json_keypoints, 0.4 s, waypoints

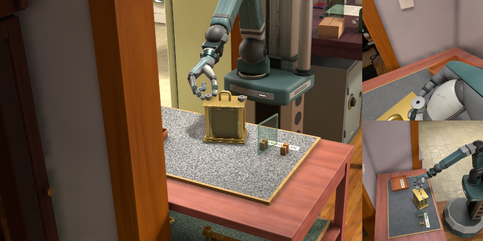R 628 185 162, 36 67 -65, 83 -55 -10, 14, tips 15 27 124, 15 67 126, 6 44 74. Base. Camera 2008 1218 897, -69 -58 -43, -62 78 -5
{"arm": {"points": [584.7, 105.1, 239.3, 614.3, 194.7, 163.3, 642.2, 176.2, 159.8], "thumb": [15.4, 26.6, 124.2], "index": [14.9, 66.9, 125.6], "middle": [6.1, 43.7, 74.3]}, "base": [0.0, 0.0, 0.000]}

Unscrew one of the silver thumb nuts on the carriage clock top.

{"arm": {"points": [602.5, 115.9, 255.4, 617.0, 192.6, 163.1, 641.7, 179.3, 160.3], "thumb": [15.4, 29.2, 124.3], "index": [16.0, 61.4, 125.0], "middle": [6.0, 43.4, 74.2]}, "base": [0.1, 0.0, 0.000]}
